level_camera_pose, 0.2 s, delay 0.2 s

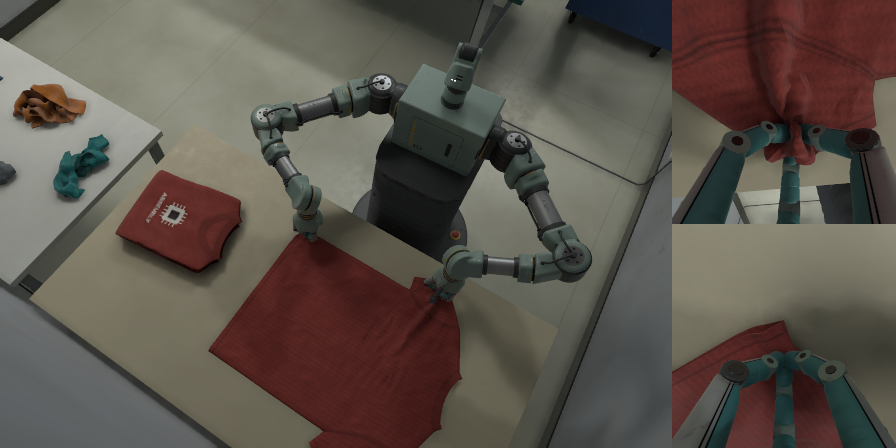R -59 1467 691, 0 100 -1, 100 0 -4, 0, tips 0 -7 147, 7 4 147, -6 4 147. L 368 1494 509, 0 100 0, -99 0 17, 11, tips 0 22 142, 8 5 142, -8 5 142. Base. Camera 1506, 2 90 44, 100 -2 0
R485867423500600499600500496000t500500500i500500500m500500500 L592874377500600500401500517011t500500500i500500500m500500500 B500500500

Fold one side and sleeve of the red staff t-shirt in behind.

Rt500505498i494496497m505497497 L591874377500600500401500517026t500486495i468509479m532509479
